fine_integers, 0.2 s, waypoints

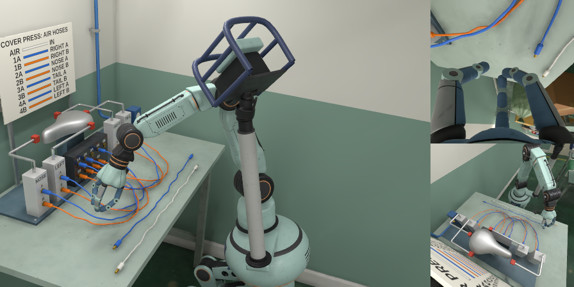R 402 359 124, 24 35 -91, -87 49 -4, 18, tips 0 -34 146, 7 4 147, -7 4 147. Base. Camera -205 1296 919, 23 -87 -44, -95 -30 10
40241,35885,12424,-13908,23574,2581,1822,0,-3439,14620,736,405,14674,-744,421,14679,0,0,0

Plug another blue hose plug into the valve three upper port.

37317,36116,11017,-15889,22618,2854,1776,0,-3418,14616,668,416,14645,-736,398,14634,0,1,0
